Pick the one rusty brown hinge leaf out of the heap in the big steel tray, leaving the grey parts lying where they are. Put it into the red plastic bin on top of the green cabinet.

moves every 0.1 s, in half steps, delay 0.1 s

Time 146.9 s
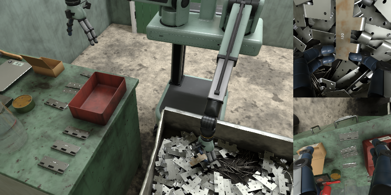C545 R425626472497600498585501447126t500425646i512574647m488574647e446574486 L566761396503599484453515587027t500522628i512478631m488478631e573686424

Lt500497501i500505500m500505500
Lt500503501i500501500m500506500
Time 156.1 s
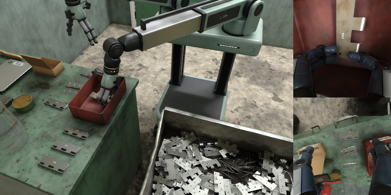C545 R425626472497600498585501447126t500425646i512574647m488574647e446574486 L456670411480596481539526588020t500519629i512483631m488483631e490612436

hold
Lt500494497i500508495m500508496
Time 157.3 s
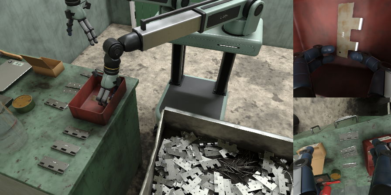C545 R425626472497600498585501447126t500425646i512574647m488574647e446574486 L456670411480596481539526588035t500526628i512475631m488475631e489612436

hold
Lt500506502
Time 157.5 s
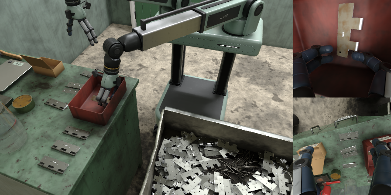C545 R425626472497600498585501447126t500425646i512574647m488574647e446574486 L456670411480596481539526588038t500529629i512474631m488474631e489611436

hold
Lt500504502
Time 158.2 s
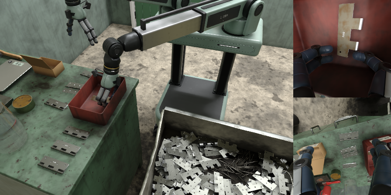C545 R425626472497600498585501447126t500425646i512574647m488574647e446574486 L456669411480596481540525588039t500530630i512474631m488474631e489611436

L506446505
L508420506t500497500
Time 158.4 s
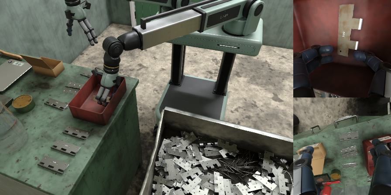C545 R425626472497600498585501447126t500425646i512574647m488574647e446574486 L456666411480596481539526588041t500532631i512474631m488474631e490608437

L510402507t500496499
L510392507t500496498
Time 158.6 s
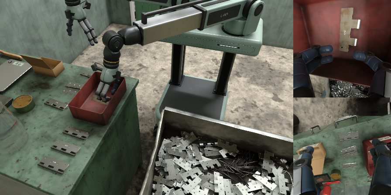C545 R425626472497600498585501447126t500425646i512574647m488574647e446574486 L457659412480596480539526588039t500530631i512474631m488474631e491602437

L511392506
L511400506
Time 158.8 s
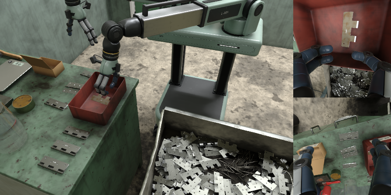C545 R425626472497600498585501447126t500425646i512574647m488574647e446574486 L458650413480596480539526588037t500528630i512474631m488474631e491594438

L509414504499500502500
L508430503
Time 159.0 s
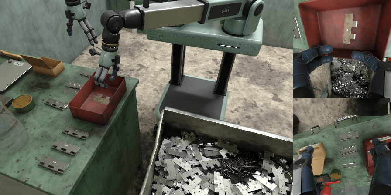C545 R425626472497600498585501447126t500425646i512574647m488574647e446574486 L459642413480596480539526588037t500527629i512474631m488474631e492588438

L505454504
hold
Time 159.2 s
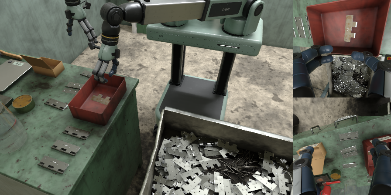C545 R425626472497600498585501447126t500425646i512574647m488574647e446574486 L459637413479596480539527588037t500527629i512474631m488474631e493584439

hold
hold
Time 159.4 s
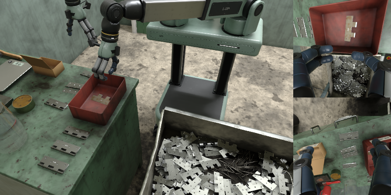C545 R425626472497600498585501447126t500425646i512574647m488574647e446574486 L459637413479596480539527588037t500527629i512474631m488474631e493583439

hold
hold
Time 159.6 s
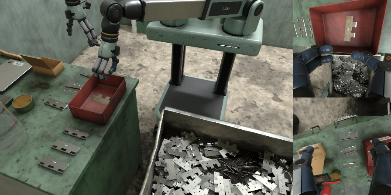C545 R425626472497600498585501447126t500425646i512574647m488574647e446574486 L459637414479596480539527588037t500527629i512474631m488474631e493583439

hold
hold
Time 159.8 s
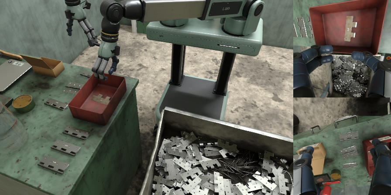C545 R425626472497600498585501447126t500425646i512574647m488574647e446574486 L459637414479596480539527588037t500527629i512474631m488474631e493583439

hold
hold
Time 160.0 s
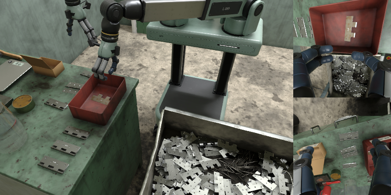C545 R425626472497600498585501447126t500425646i512574647m488574647e446574486 L459637414479596480539527588037t500527629i512474631m488474631e493583439

hold
hold
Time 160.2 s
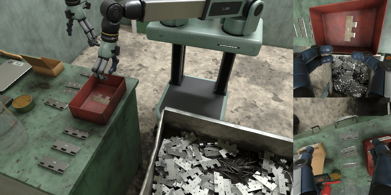C545 R425626472497600498585501447126t500425646i512574647m488574647e446574486 L459637414479596480539527588037t500527629i512474631m488474631e493583439

done
